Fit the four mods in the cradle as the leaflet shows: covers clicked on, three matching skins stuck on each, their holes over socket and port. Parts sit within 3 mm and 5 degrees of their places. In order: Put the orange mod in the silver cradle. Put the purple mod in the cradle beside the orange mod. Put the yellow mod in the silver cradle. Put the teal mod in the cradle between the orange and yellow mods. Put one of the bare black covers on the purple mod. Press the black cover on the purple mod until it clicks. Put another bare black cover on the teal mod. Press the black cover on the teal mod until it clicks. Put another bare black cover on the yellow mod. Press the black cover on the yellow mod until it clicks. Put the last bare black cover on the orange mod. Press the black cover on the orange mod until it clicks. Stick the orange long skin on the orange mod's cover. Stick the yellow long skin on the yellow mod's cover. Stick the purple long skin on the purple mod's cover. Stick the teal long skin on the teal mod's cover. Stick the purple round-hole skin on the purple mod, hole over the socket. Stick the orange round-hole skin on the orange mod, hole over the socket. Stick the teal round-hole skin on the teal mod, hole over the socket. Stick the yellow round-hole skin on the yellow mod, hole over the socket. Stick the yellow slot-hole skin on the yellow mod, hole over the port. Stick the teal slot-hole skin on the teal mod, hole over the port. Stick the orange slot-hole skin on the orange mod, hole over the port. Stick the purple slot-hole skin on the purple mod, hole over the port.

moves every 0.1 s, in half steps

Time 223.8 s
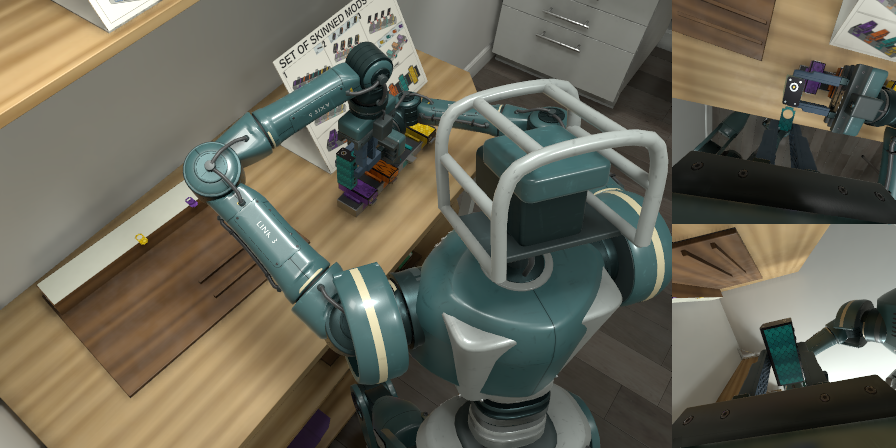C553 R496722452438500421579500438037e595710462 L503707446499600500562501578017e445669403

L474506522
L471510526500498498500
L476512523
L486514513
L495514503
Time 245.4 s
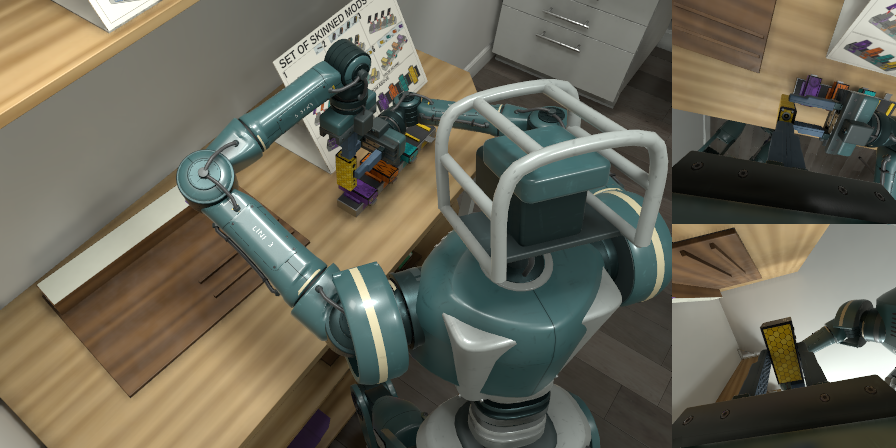C553 R496722452438500421579500438037e595709462 L495709451500600501562500579000e442671401

L500514500
L500516500
L500514500
hold
L500508500
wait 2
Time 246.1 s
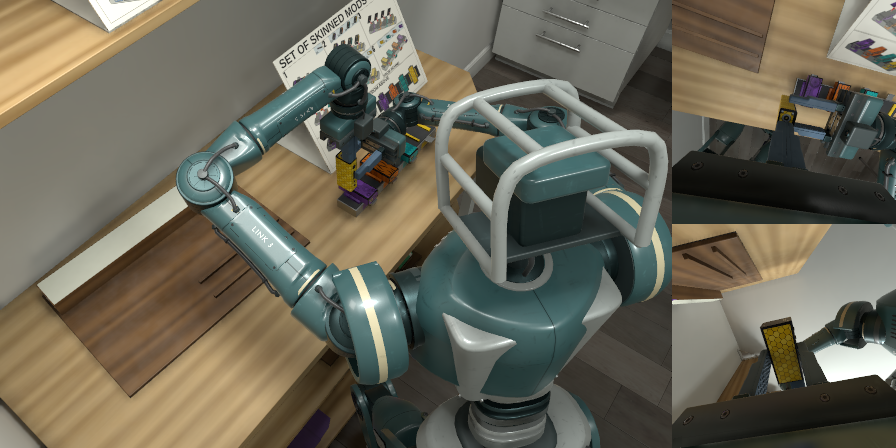C553 R496723452438501421579500438037e595709462 L496712451500600501562499579000e441672401

L500490500
L497476497
R500500500498500500500 L477478484
L454490472500500500524
L427504471
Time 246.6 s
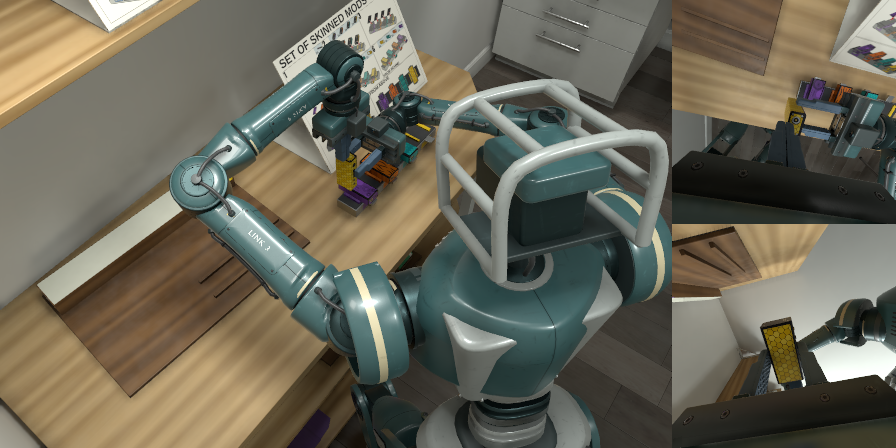C553 R496722452438500421579500438037e595709462 L491708448500600501562500579004e438672397

L410516481498502500500
L409532508e465526458
L415546534500504500500e479528478
R502500500503500505500 L417552549e487528493
R500500500508500510500 L417554551500504500500
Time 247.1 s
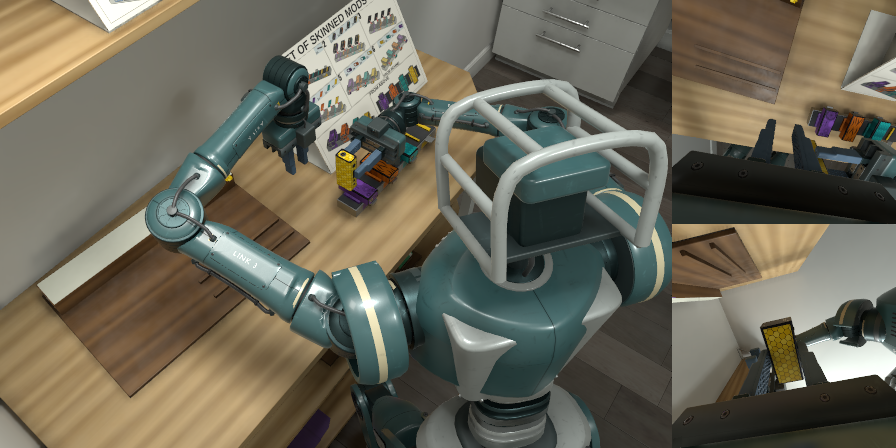C553 R496722452438500421579501438037e595709462 L467717451500600500564500577024e430679388

R500500500515500520500 L419554551500504500500
R500500500522500528500 L419554551502504500500
R500498500530500537500 L419554551502504500500
R500500500534500544500 L419556551
R500500500540500554500 L418556553502504500500
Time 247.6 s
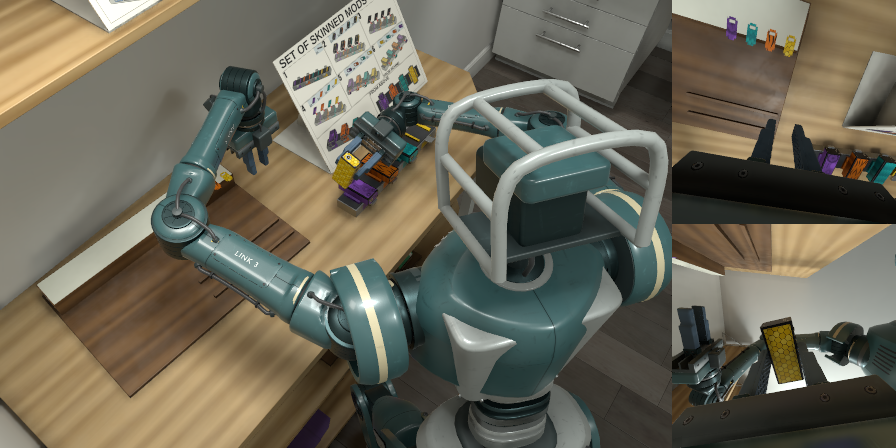C553 R496722452438500421573537443037e595712461 L445732464501600500566500575024e430686392

R500500500545500559500 L421554552
R500498498550500562500 L428558548501504502500
R500498498551500567500 L440560540
R500500500554500572500 L460558527502502500500
R500500502557502575500 L480548515
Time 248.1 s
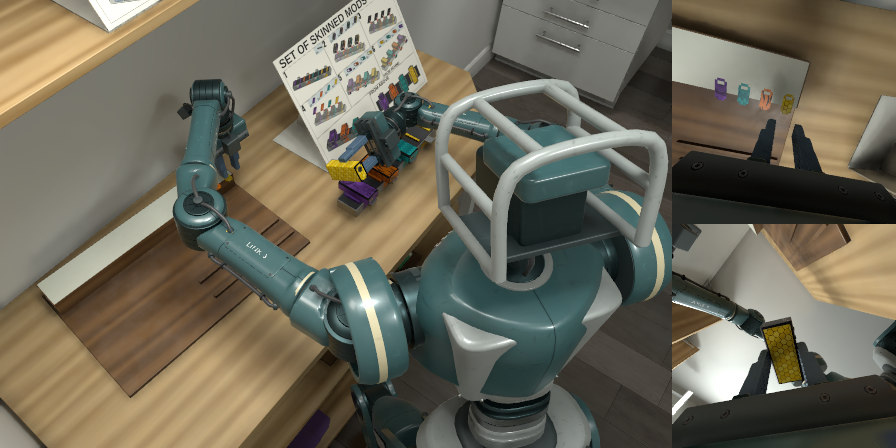C553 R496722452438500421533591474037e595718460 L427748475500600499568500573024e435693400

R500500500559502575500 L494528507
R500500500559500575500e497516495
R500498500559500575500
R500500500557500575500
R500500498555500574500
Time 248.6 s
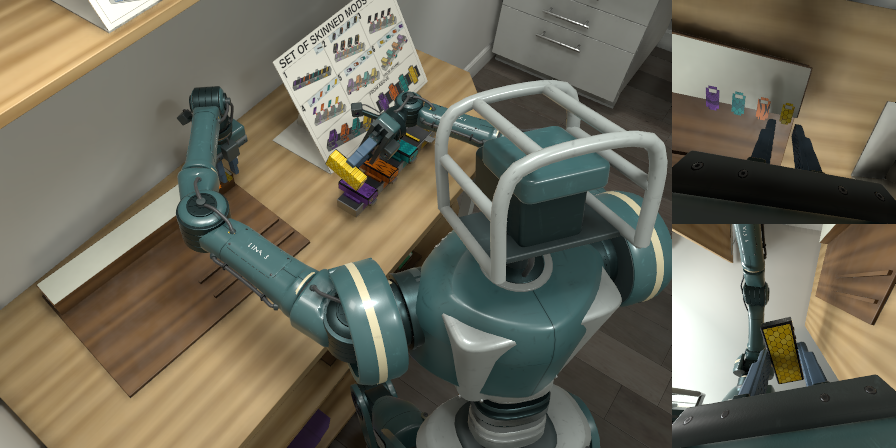C553 R496722452438500422466590527037e595724458 L427751475500600500568500573024e436695401

R500500500554500572500
R500500500552500565500
R500500500549500560500
R500498498543500557500
R500500498539500549500
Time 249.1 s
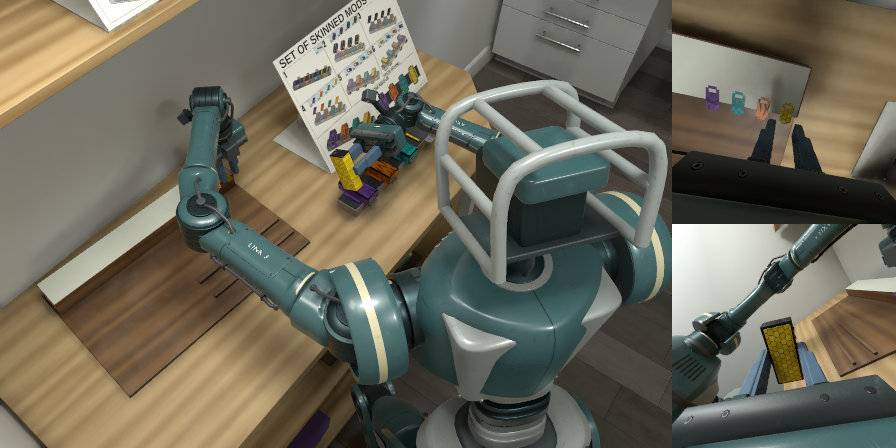C553 R496722452438500421427535558037e593729456 L427751476500600500568500573024e436695401

R500500500531500541500
R500498500525500533500
R500500500519500523500
R500500500513500516500
hold
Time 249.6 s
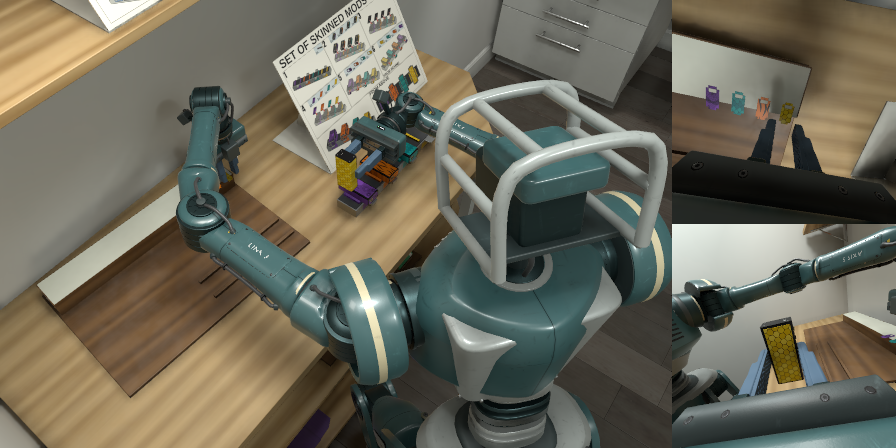C553 R496722452438500421421501562037e592731455 L427751475500600500568500573024e436695401

hold
R500498500500500500500
hold
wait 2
L500510502500500502500
L500520502
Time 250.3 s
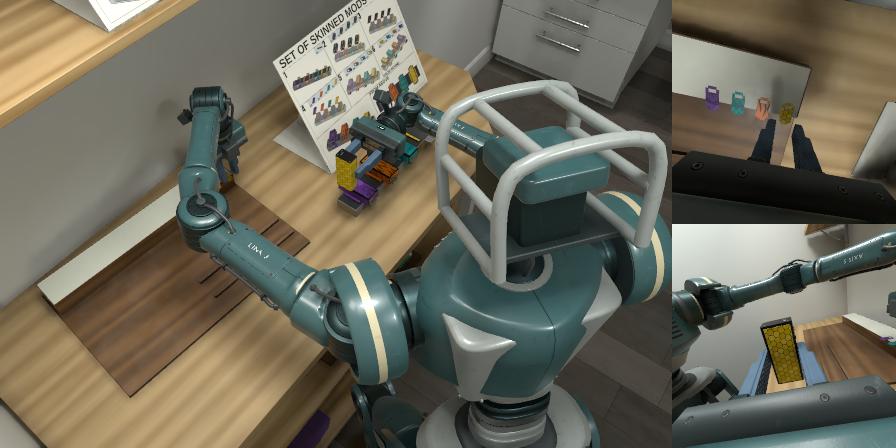C553 R496722452438500421421500562037e592731455 L427752476500600500568500573024e436695401

L500522500498500501500
L500516500
hold
L500504500
hold
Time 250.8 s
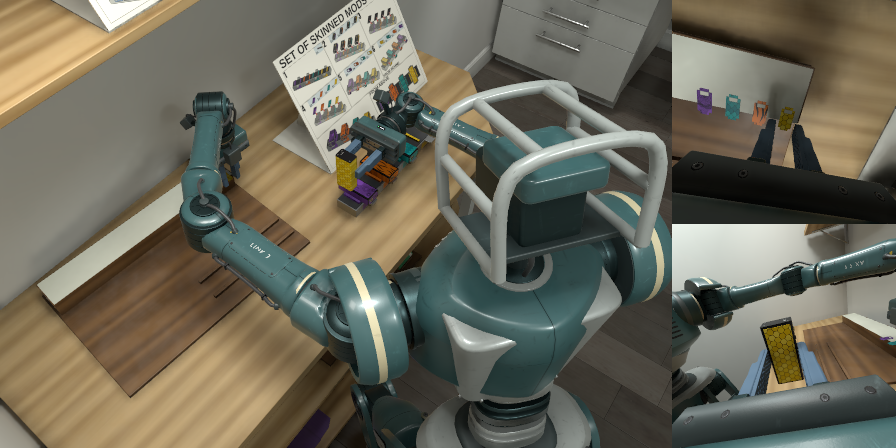C553 R496722452438500421421500562037e592731455 L427755476499600499568501573024e437697402

hold
L500500500500500500497
hold
L500498500500500500497
hold
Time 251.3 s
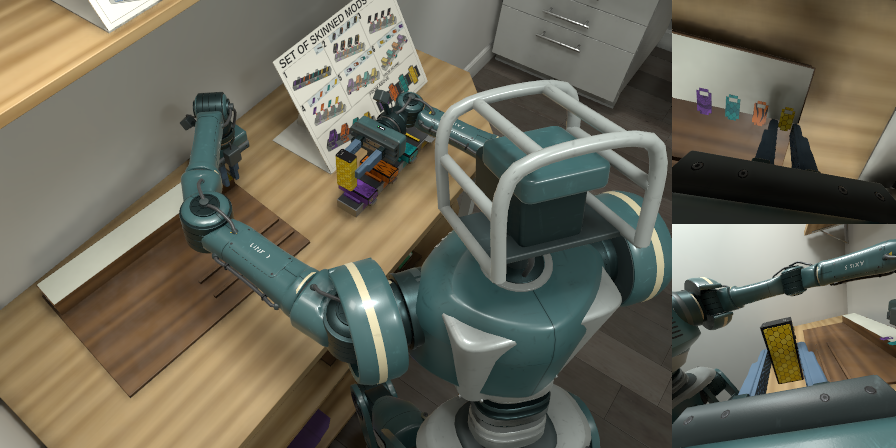C553 R496722452438500421421500562037e592731455 L427756476499600499568501573018e436697402

L500500500500500500497
hold
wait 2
L502474499
L506446491
L526436463e472464458
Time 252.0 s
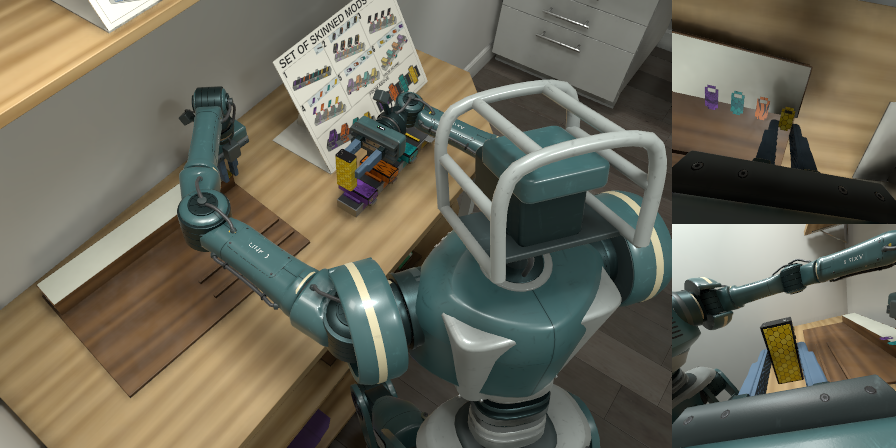C553 R496722452438500421421500562037e592731455 L427750475499600499568501573017e436694401

L548446434
L561454416
L564458413
L564462411
L564462411
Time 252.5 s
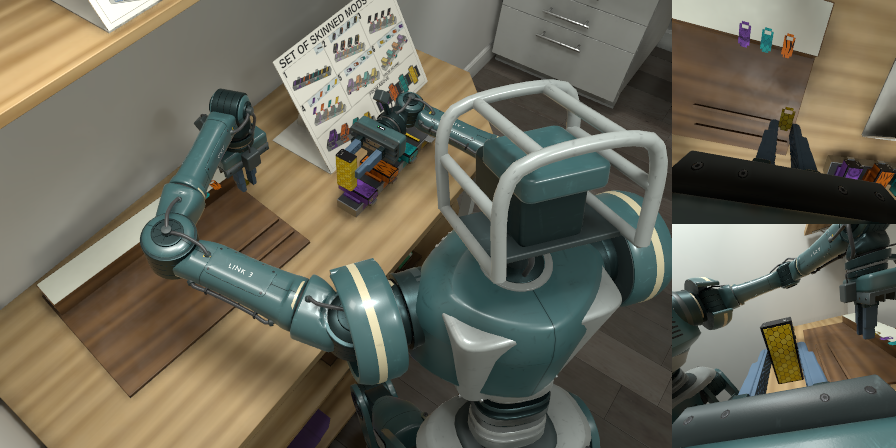C553 R496722452438500421421500562037e592731455 L442737455499600500568501573017e425689382

L564462413
L566460414
L572456421e494480467
L577452433498498500500
R500500500 L584446455496496499500
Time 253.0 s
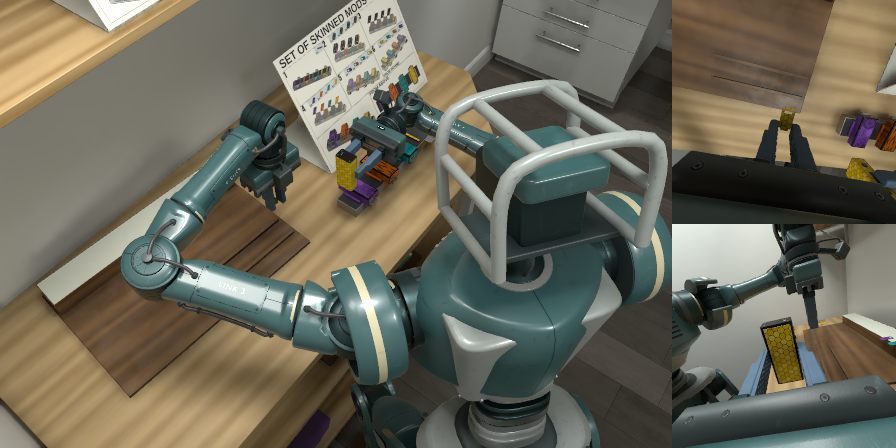C553 R496722452438500421421500562037e592731455 L461726434499600501568501573017e422685372

L589440475496494499500
L592436488498494500500
L594436497500492500500
L595442508498492500500
L592452521498494500500
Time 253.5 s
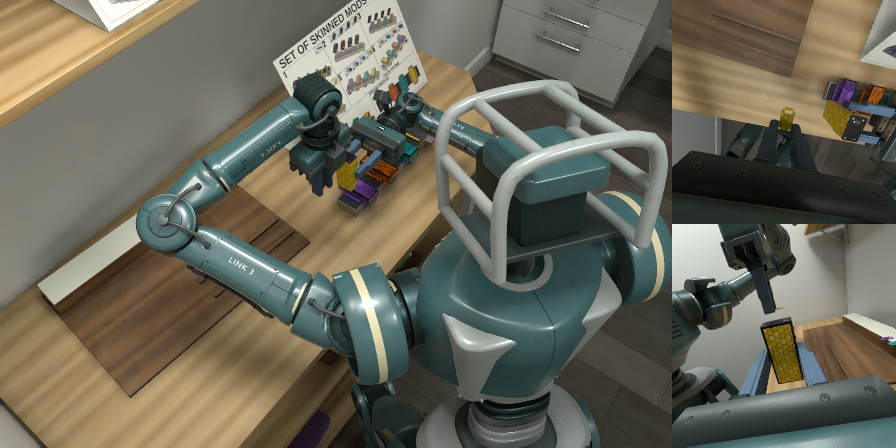C553 R496722452438500421421500562037e592731455 L485709432499600499563501578017e431673386

L583472540e555460566
L571492553500498498500
L553506553
L536510544
L520506526
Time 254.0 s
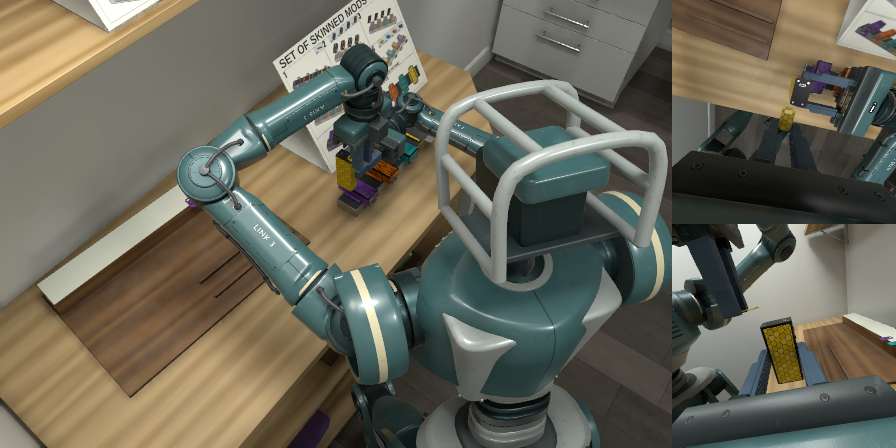C553 R496722452438500421421500562037e592731455 L502707444499600499562501579017e444667401

hold
hold
hold
hold
L485504511
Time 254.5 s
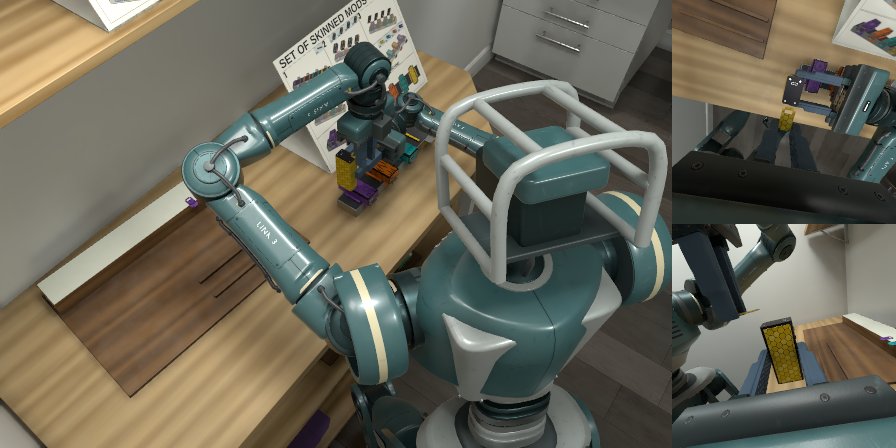C553 R496722452438500421421500562037e592731455 L503707445499600499562501579017e444668402

L472508522500498500500
L469512525500498498500
L474514522502498499500
L486514513
L495514503
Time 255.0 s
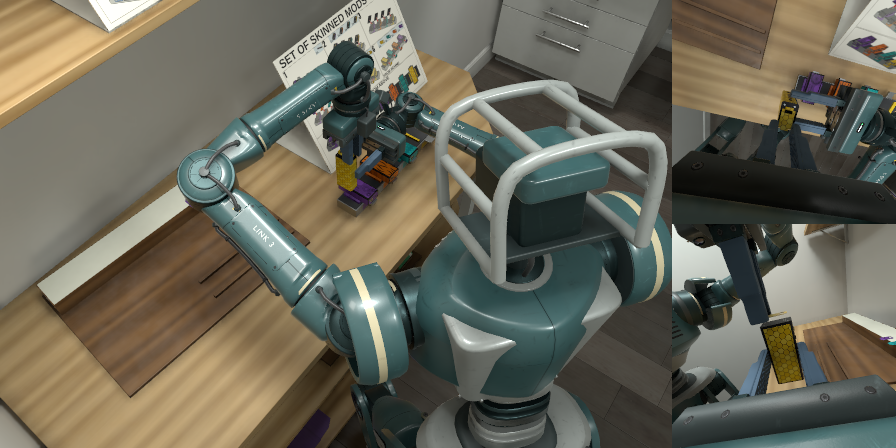C553 R496722452438500421421500562037e592731455 L497710450500600500561500579017e442671401

L500508500
hold
hold
L500500500500500500507
hold
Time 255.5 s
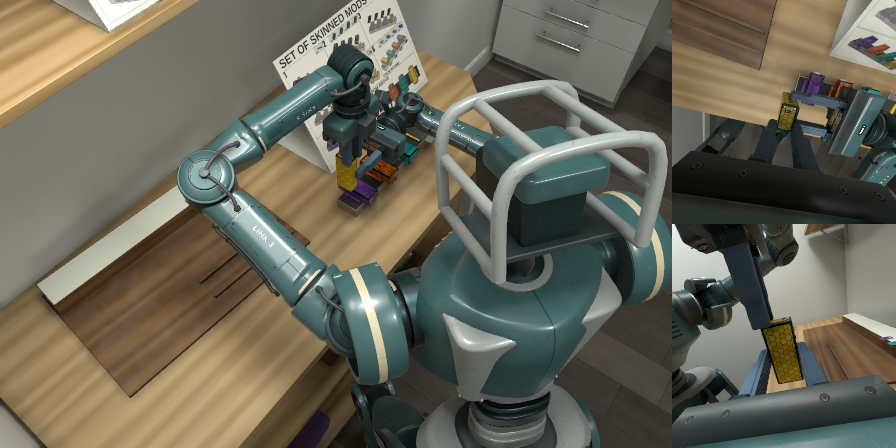C553 R496722452438500421421500562037e592731455 L497711450500600500561500579024e442671401

hold
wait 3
L498494501
L495490505
L490490508
L487496509
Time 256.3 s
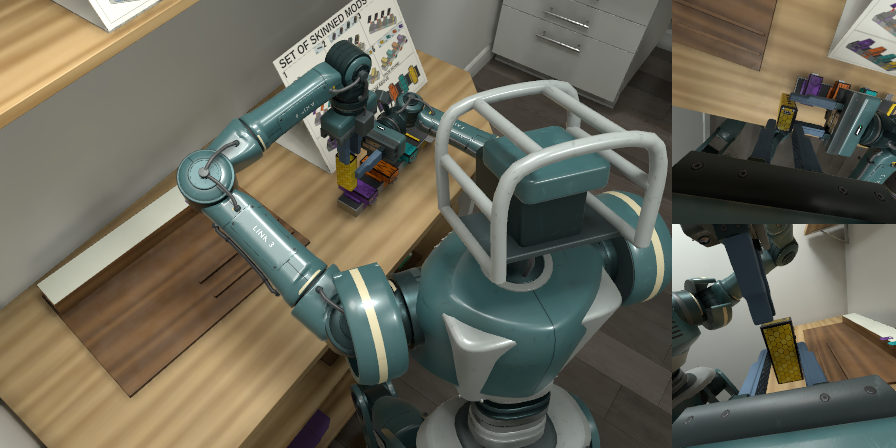C553 R496722452438500421421500562037e592731455 L496710451500600500561500579024e442671401

hold
hold
L500500502
L500500502500500500497
L500500500
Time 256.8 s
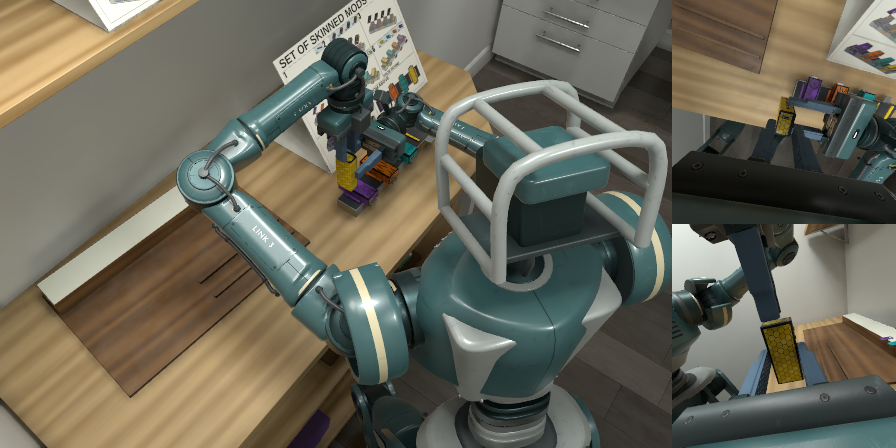C553 R496722452438500421421500562037e592731455 L494710452500600500561500579021e442671401

L500500498500500500497
hold
L500500500500500500497
hold
L500500500500500500497
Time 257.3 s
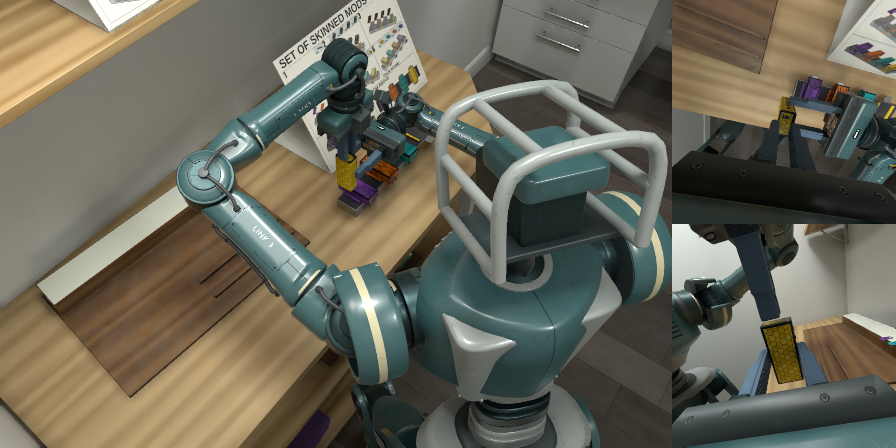C553 R496722452438500421421500562037e592731455 L494710452500600500561500579015e442671401

hold
L500500500500500500497
hold
L500500500500500500497
hold
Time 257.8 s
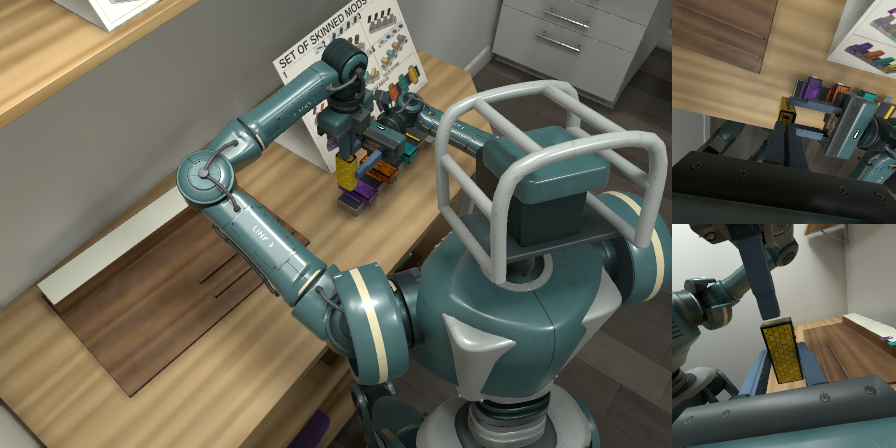C553 R496722452438500421421500562037e592731455 L494710452500600500561500579000e442671401

hold
hold
L500504500
L500510500
L500516500
L500516500
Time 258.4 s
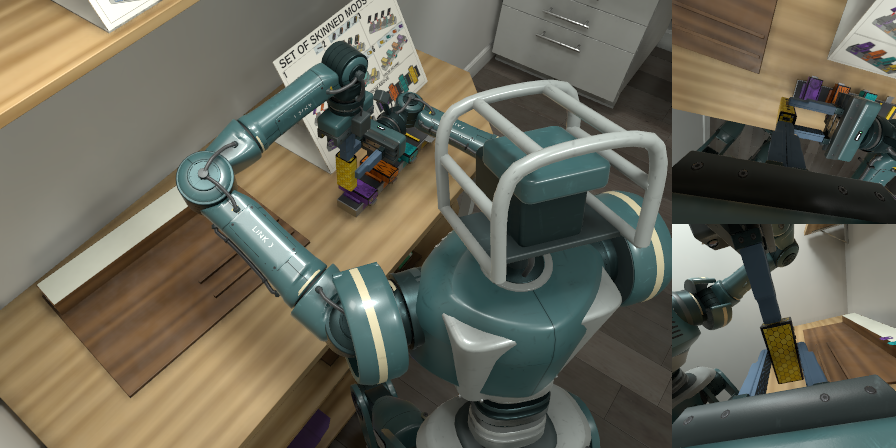C553 R496723452438500421421500562037e592731455 L494711452500600500561500579000e441672401

L500512500
L500510500
hold
hold
L500492500
L497478497
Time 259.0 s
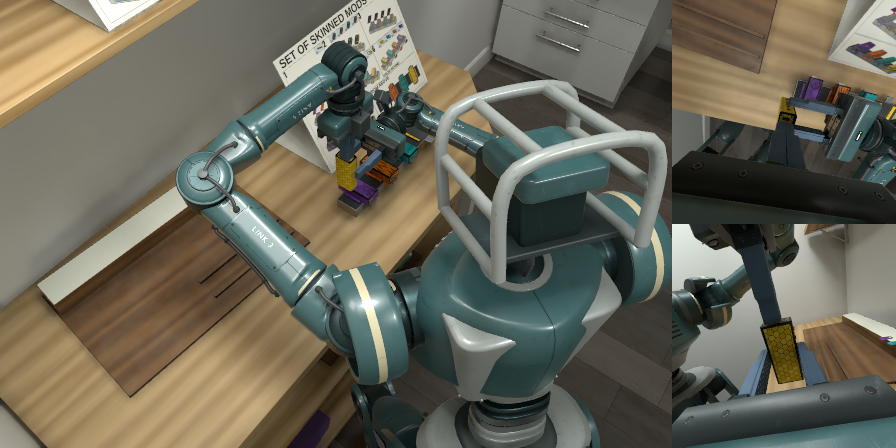C553 R496722452438500421421500562037e592731455 L494710452500600500561500579000e441672401

L481478487
L459488475500500500524
L434500467
L415510468
R504506509502506492500 L410526487500502500500
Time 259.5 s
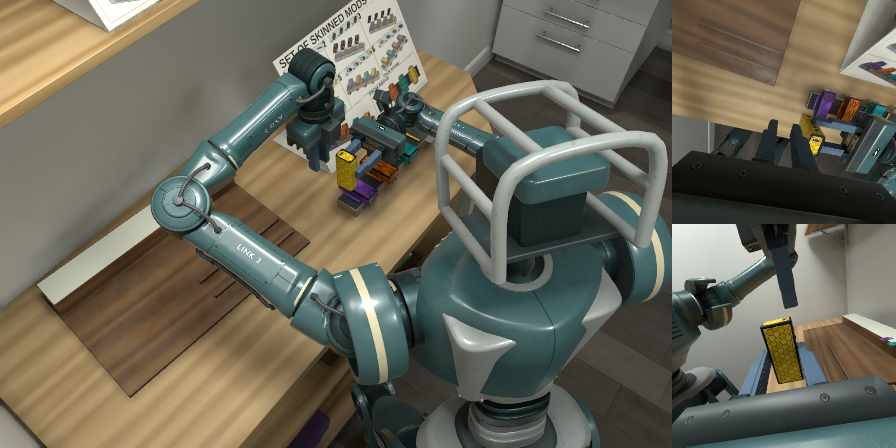C553 R496722452438500422422501562037e592731455 L479710445500600500561500579023e433674391

R511510521502512484500 L411538510500504500500e471524462
R518512534502516478500 L413546525500504500500
R519514538503520474500 L414546530502504500500
R521516540504522470500 L414548528502504500500
R523516541504522468500 L414548528500504502500
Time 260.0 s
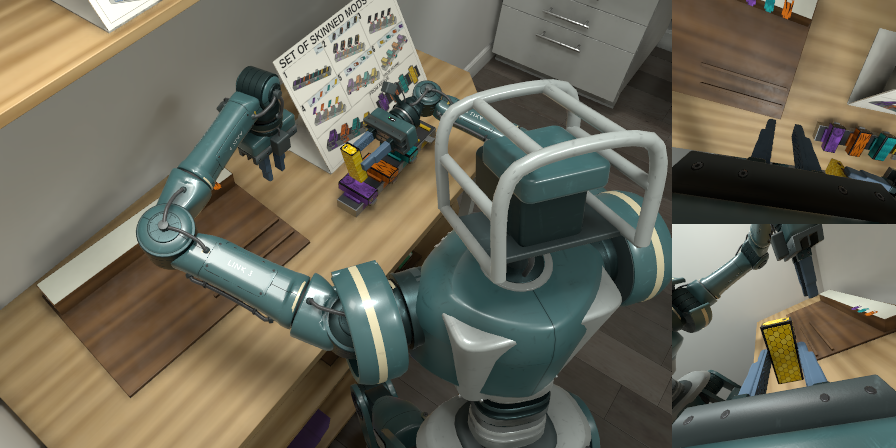C553 R501726461427519434436516575037e602727458 L455722451501600500564499577024e427681383

R523516541504520470500 L413548527500504502500
R523518541504520470500 L414548530502504500500
R525518539504522470500 L414546530502504500500
R525516539504522470500 L413548527
R524516541504522470500 L414548528502504500500
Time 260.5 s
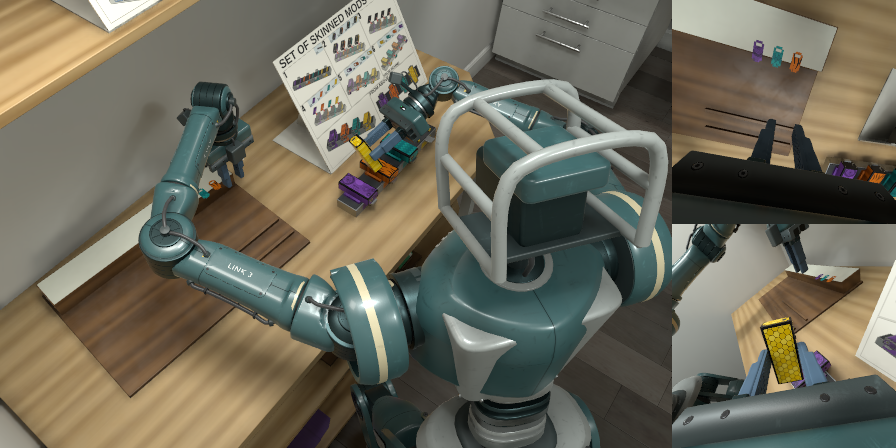C553 R507731472424542450458528586037e611719461 L432735458500600500566500575024e426688384

R524516543504522468500e520456509 L414548530502504500500
R526516542504522468500e518454509 L425552526
R528516542504520470500 L438556523501502502500
R527516540504520470500 L461552517
R527516540506522470500 L482542508500502500500
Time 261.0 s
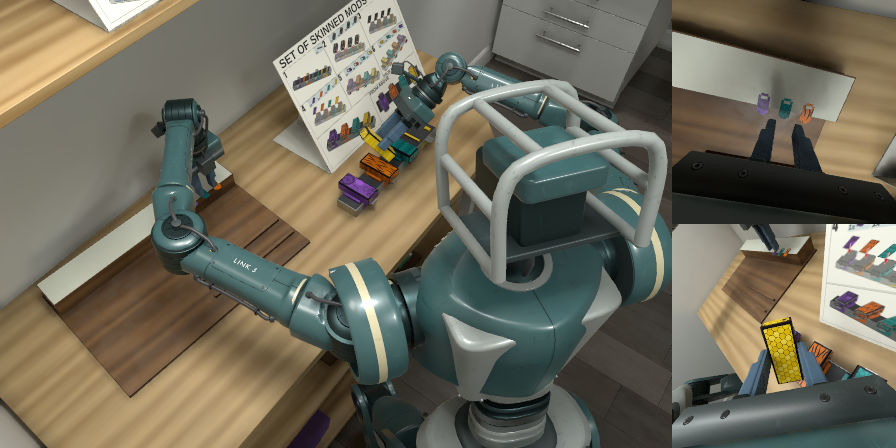C553 R514735483431564466485534593037e615708463 L415749463500600500568500573024e428693389

R529516540506522469500 L493524502
R529516540504522468500
R529514540504522470500
R529514540504522470500
R531514541504522470500
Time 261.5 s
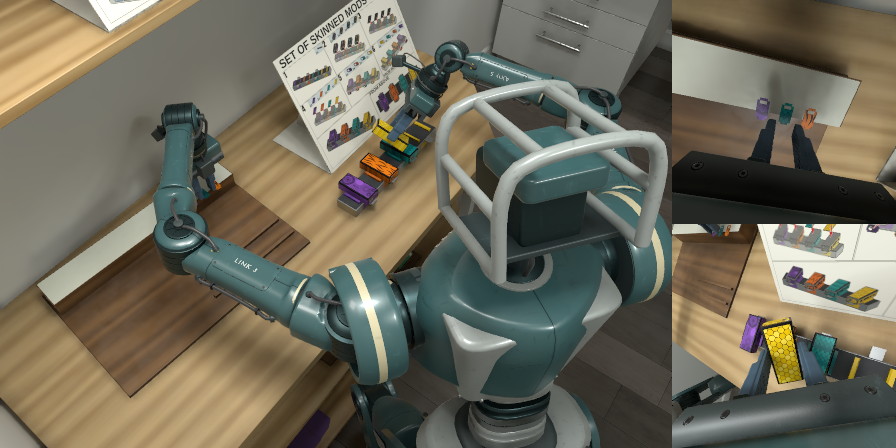C553 R522740494447583481514530594037e614699463 L415751463500600500569500573024e428695390

R529514538504522470500
R531514539504522468500
R531512539504520468500
R531512539504520470500
R531512539506522470500
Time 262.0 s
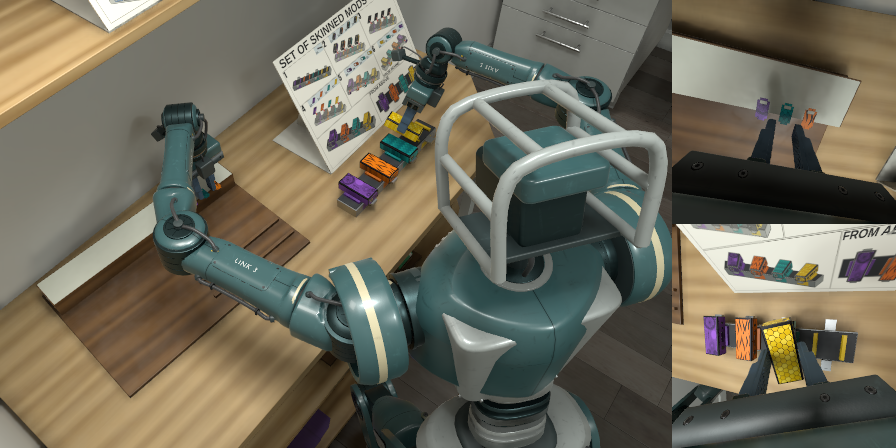C553 R530743505470595492540520590037e607693464 L415751463500600500569500573024e428694390

R531512539506522470500
R532512537504522468500
R532516537504522468500
R528520534503520472500
R522528526503514480500
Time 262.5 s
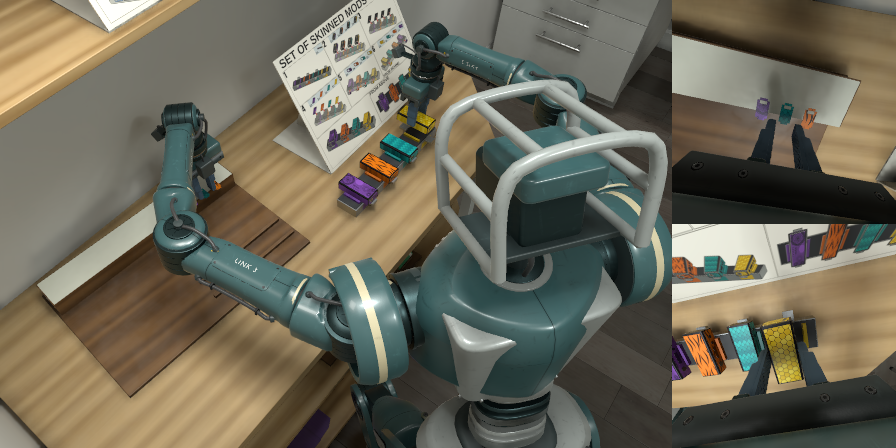C553 R538748515495600499560504580037e595691463 L415751463500600500569500573024e428694390

R514532516503508486500
R506522508502504492500
hold
R500500500
hold
hold
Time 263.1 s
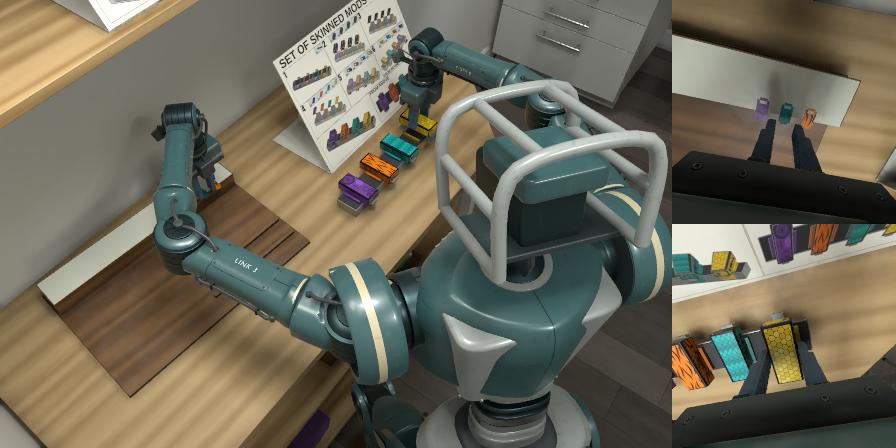C553 R540752516500600500562500579037e591693462 L415751463500600500569500573024e428694390

hold
R500508498497500497500
R502514499493500494500
R500518498496500493500
R500518500497500495500
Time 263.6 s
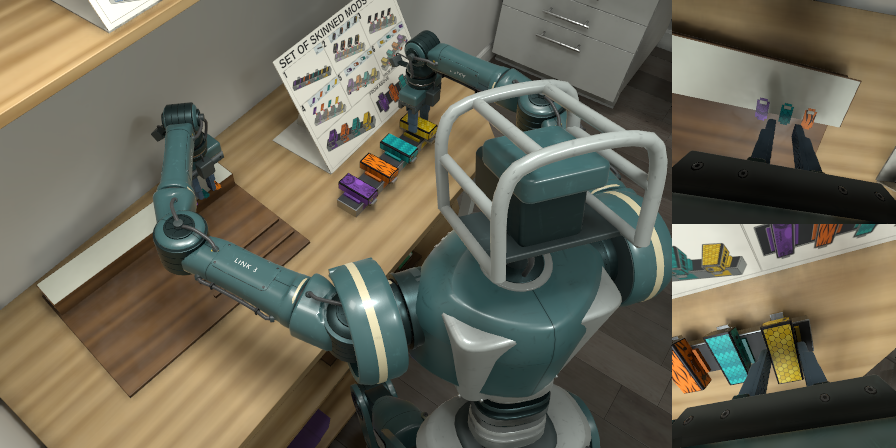C553 R540755516504600497562500579037e587695461 L415751463500600500569500573024e428695390

R500516500
R500512500
R498508501
R497502503
R498502501502500500500
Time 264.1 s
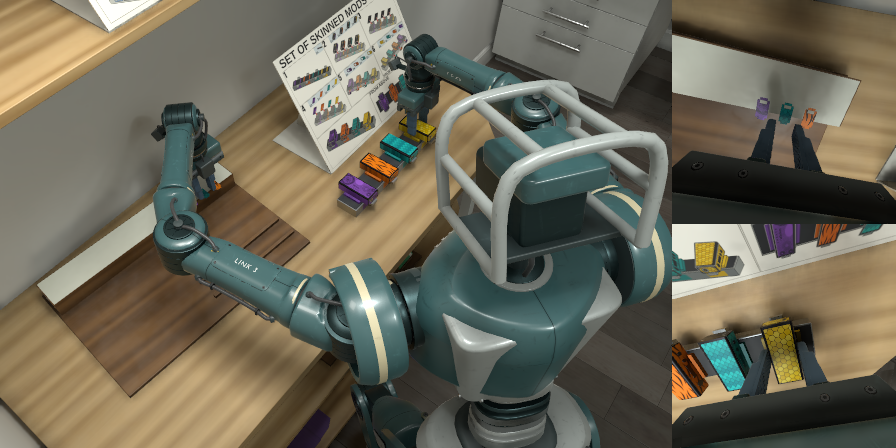C553 R539757516504600497562500579037e585696461 L415751463500600500569500573024e428694390

R500504500503500503500
hold
R500504500501500502500
R500504500501500502500
R500504500503500505500
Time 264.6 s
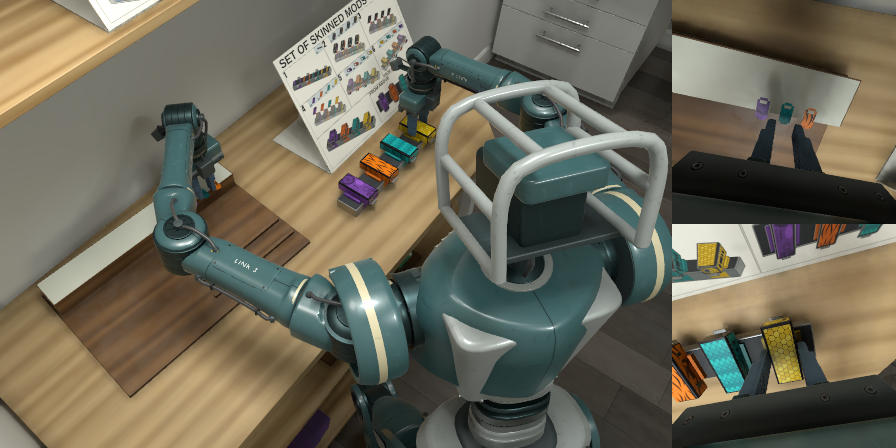C553 R540758516501600499562500579037e589696462 L415751463500600500569500573024e428695390

R500502500501500502500
hold
R500502500
hold
R500502500500500500513
hold
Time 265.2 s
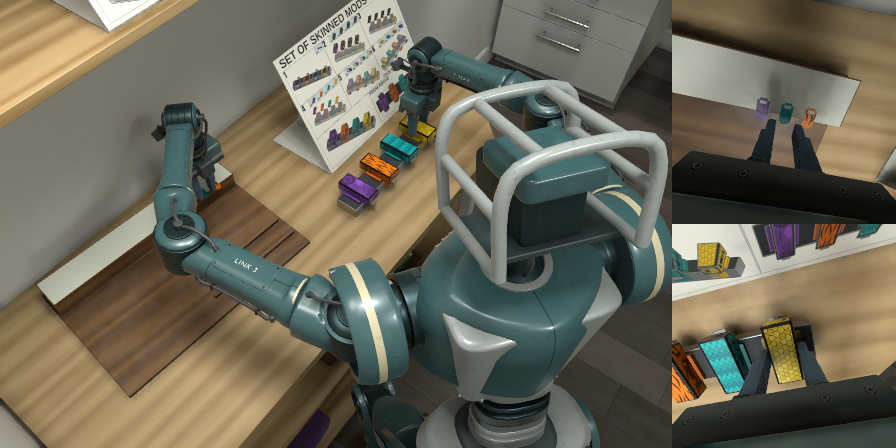C553 R540758516500600500562500579041e591696462 L415751463500600500569500573024e428695390

hold
hold
R500496498
R500480500
R497462497
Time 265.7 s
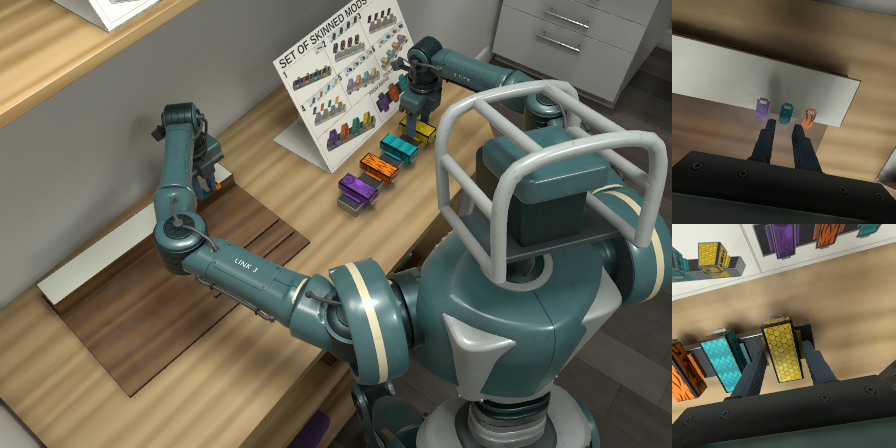C553 R540756516500600500562500579050e591695462 L415751463500600500569500573024e428694390

R483456479
R467462459
R455480441
R450496436
R460512448
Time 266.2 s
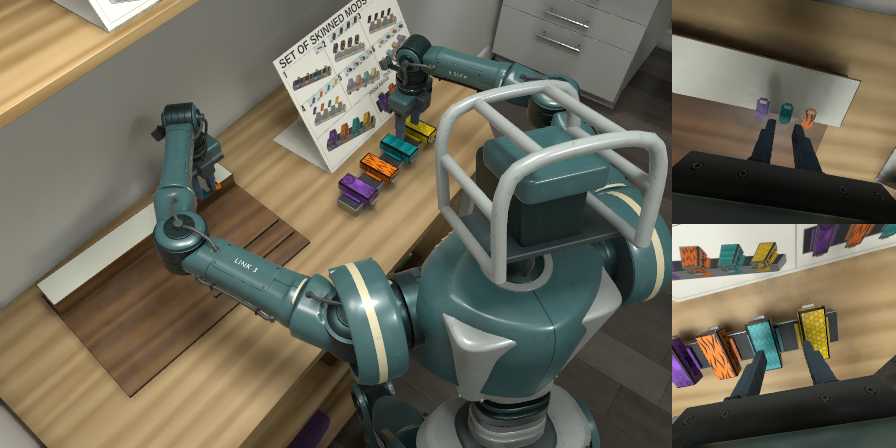C553 R531749505500600500562500579050e592690462 L415751463500600500569500573024e428694390

R473518468
R487516484
hold
hold
hold
hold
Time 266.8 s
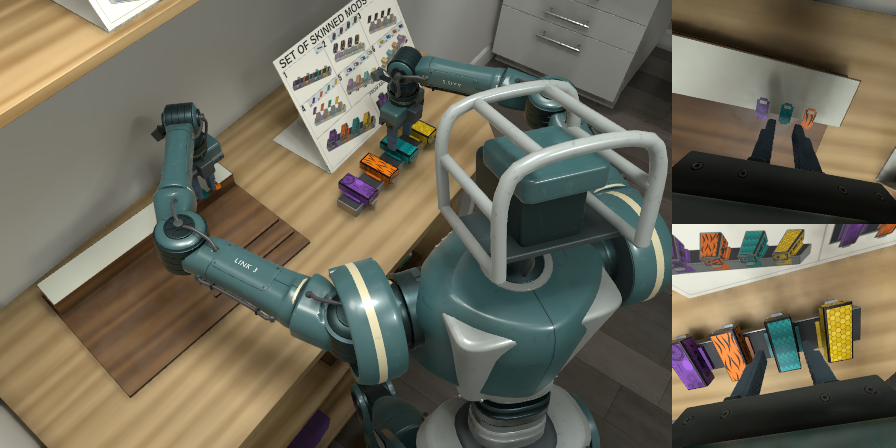C553 R527752500500600500562500579050e591691462 L415751463500600500569500573024e428694390

R500514500 L500510500500500502500
R500528502 L500520498
R500534502 L500524498
R500528500 L500518500
R500516500 L500510500
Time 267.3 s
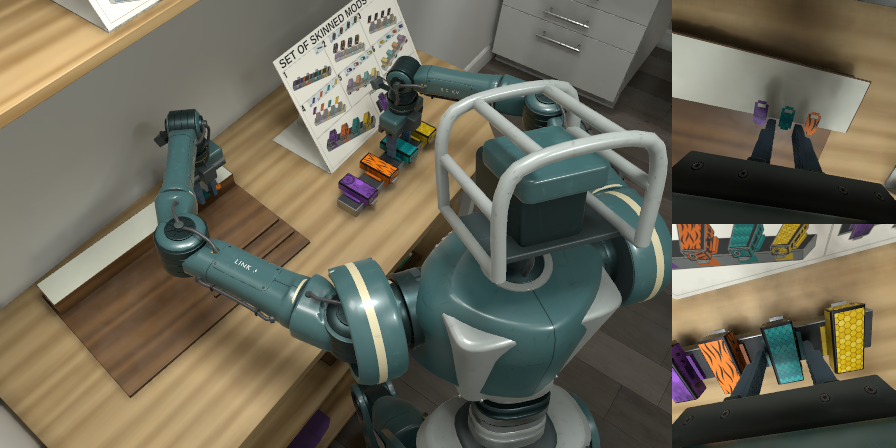C553 R527758500500600500562500579050e590694462 L415755463499600500569501573024e428696390

hold
hold
R500500500500500500460 L500500500500500500497
R500500500500500500460
R500500500500500500460
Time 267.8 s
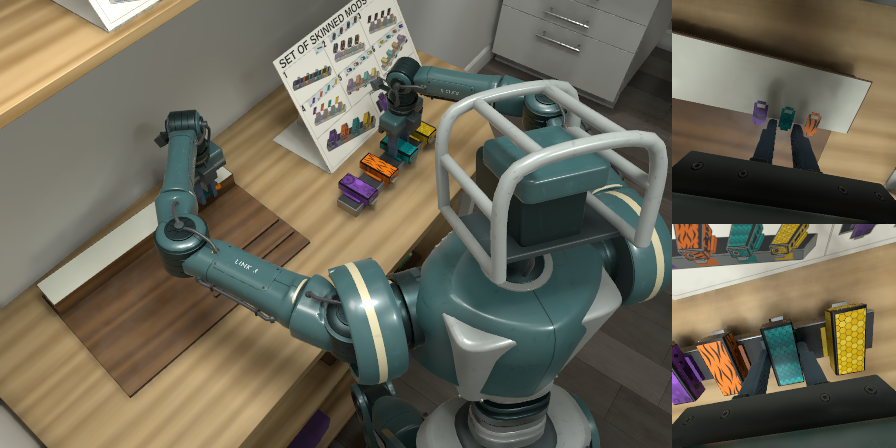C553 R527758501500600500562500579038e590694462 L415756463499600500569501573021e428696390

R500500500500500500462 L500500500500500500497
hold
L500500500500500500497
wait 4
R500476500
R499452498500498502500
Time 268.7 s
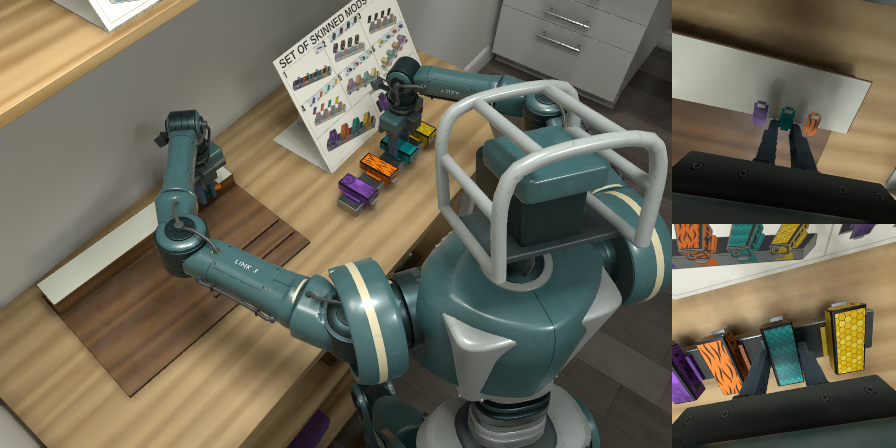C553 R527757500500600500562500579037e590694462 L415756463499600499569501573017e428696390

R490444489499492512500
R483452479496484522500
R480466474497480528500
R474478471496478532500e546504506
R474486471496478532500e542510505
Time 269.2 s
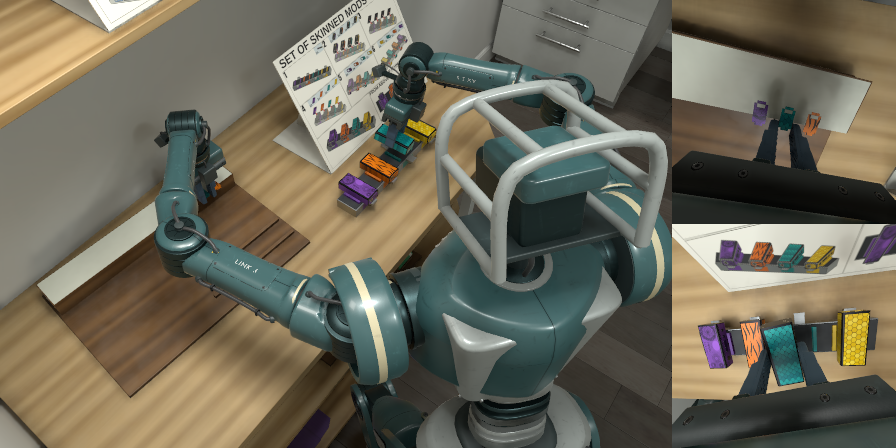C553 R523746495481598497549512586037e600690463 L415756463499600500569501573017e428696390

R474486471496478532500e538516504
R475486469496478532500e534518503
R475484469494476531500e533526500
R477484469494476531500e529528499
R477484469496478532500
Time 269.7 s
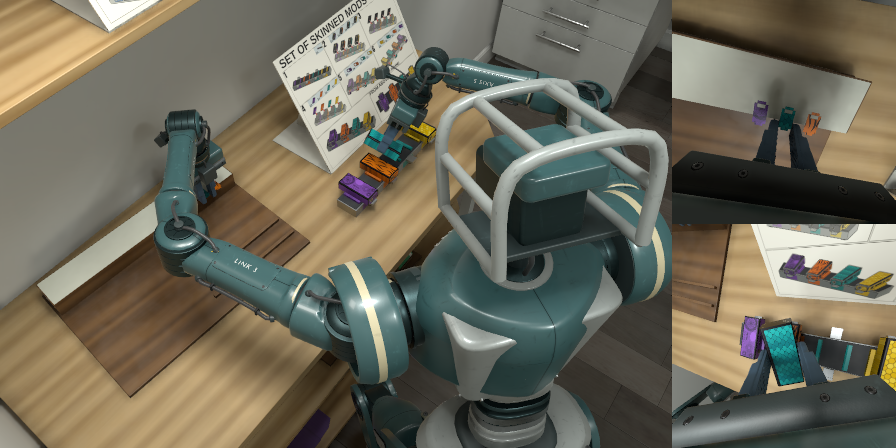C553 R516742487455588486523527593037e608696464 L415756463499600500569501573017e428696390

R477484469496478532500
R477482469496478532500
R477482469496478532500
R477482467496478532500 L500494500
R479482468496478532500 L502472499
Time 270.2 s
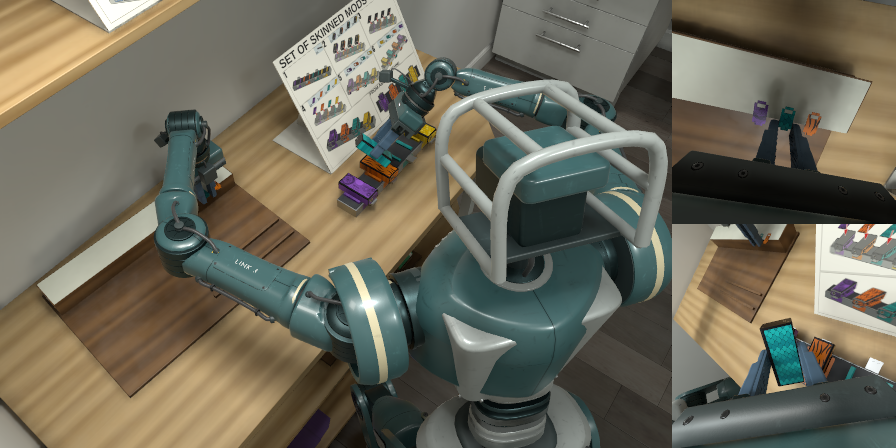C553 R510737479435571472495533594037e613705463 L415755463499600499569501573017e428696390

R479482468496476532500 L510448492
R480482466496476532500 L538440473e485470469
R480482466494478531500 L566446453e478470449
R482480466496478532500 L581454440498500500500
R481480468496478532500 L586460437
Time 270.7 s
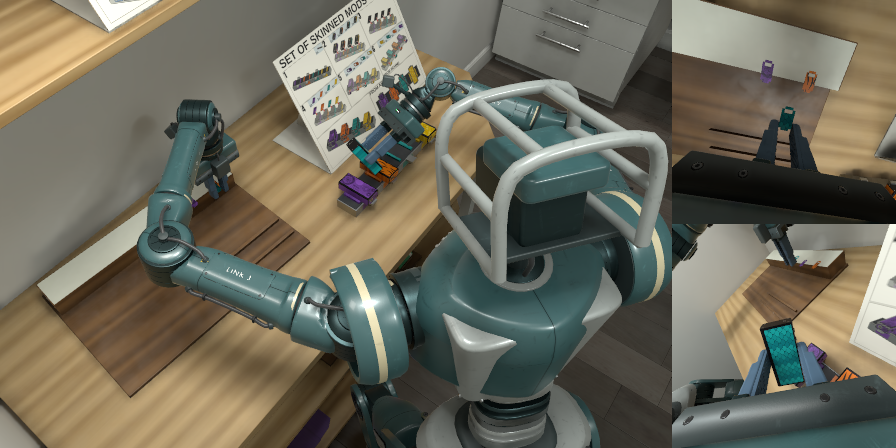C553 R504732470426549455466530589037e611715461 L427742455499600500569501573017e424690380

R482480466496478532500 L589460436498500500500
R482482466496478532500 L589460436
R484482467496476532500 L589462436
R483482469494476531500 L588462438
R484480467494478531500 L591458445498498500500
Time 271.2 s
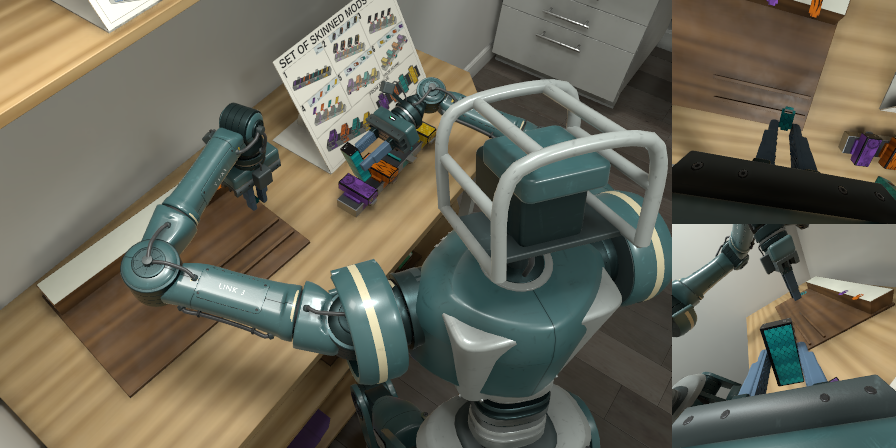C553 R500728461426525437440519578037e604725459 L451731439499600500569501573017e422687371

R484480467496478532500 L592452455
R486480467496478532500 L594446470498496500500e513464528
R487484470496480530500 L593440483498494500500
R490486475497484526500 L595436491498494500500
R492490482497488518500 L595436500498494500500
